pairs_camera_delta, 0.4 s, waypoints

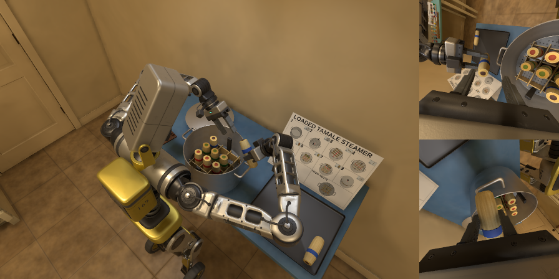R 172 67 1030, -36 27 89, -79 41 -45, 41. L 78 -37 1011, 54 80 24, -52 10 85, 60. Base. Camera 1109, -2 -64 -77

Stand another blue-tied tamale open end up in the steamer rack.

R: position x=-37 y=-26 z=-2 rotation rx=+5.3 ry=-4.7 rz=-9.9 grip=-3 | L: position x=+0 y=+0 z=+0 rotation rx=-0.3 ry=-0.8 rz=-0.1 | base forward=+0 left=+0 turn_left=+0.0
